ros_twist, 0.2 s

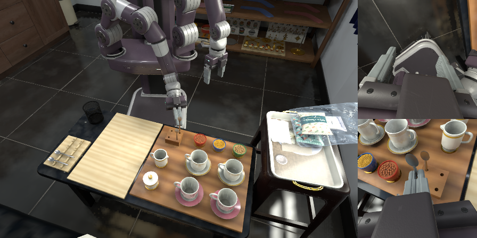R 422 179 101, 83 21 -52, 25 -97 1, 4. L 231 333 223, 0 0 -100, 65 -76 0, 78. Base. Camera 1073 222 822, -68 -5 -73, -6 100 -1

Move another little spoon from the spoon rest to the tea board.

right_twist: {linear: {x: 0.005, y: -0.003, z: -0.008}, angular: {x: 0.00, y: 0.00, z: 0.00}}
right_gripper: {position: 0.000}
left_twist: {linear: {x: 0.000, y: 0.000, z: 0.000}, angular: {x: 0.00, y: 0.00, z: 0.00}}
left_gripper: {position: 0.078}
cmd_vel: {linear: {x: 0.000, y: 0.000}, angular: {z: 0.00}}
